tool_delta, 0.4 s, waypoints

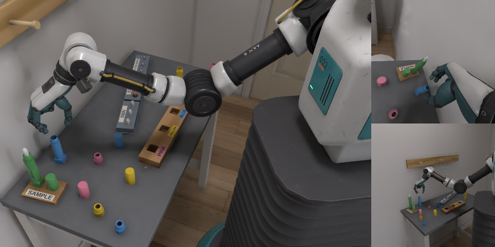R -312 671 648, 1 100 0, -91 1 -42, 42, tips 15 18 124, 24 75 125, 6 75 125, -10 40 66, -22 39 59. Base. Camera 833, 4 71 71, 100 -5 0

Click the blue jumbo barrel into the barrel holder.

R487513521499499500488t499505499i499496500m500497499r500500500l500500500 B500500500
